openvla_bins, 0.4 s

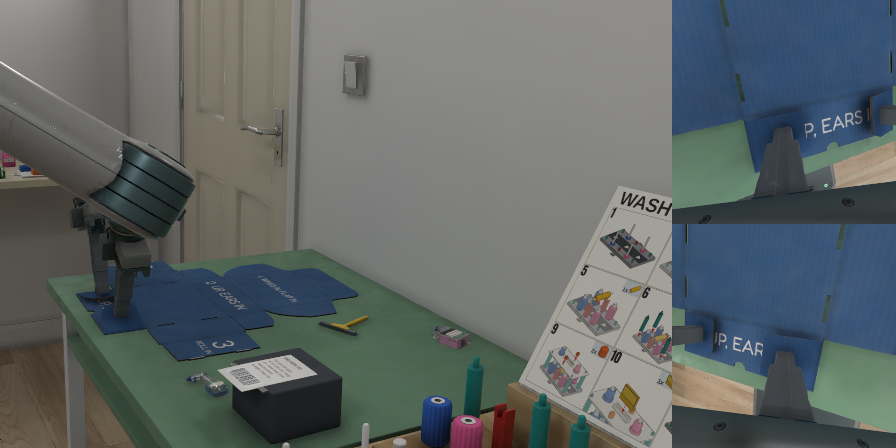R -382 152 1455, -21 83 52, 43 55 -71, 0. L -456 125 1592, 11 99 -3, 46 -8 -88, 0. Base. Camera 1298, 4 -97 -24

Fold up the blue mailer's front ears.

135 114 114 118 128 124 0 123 104 134 133 127 131 0 128 128 128
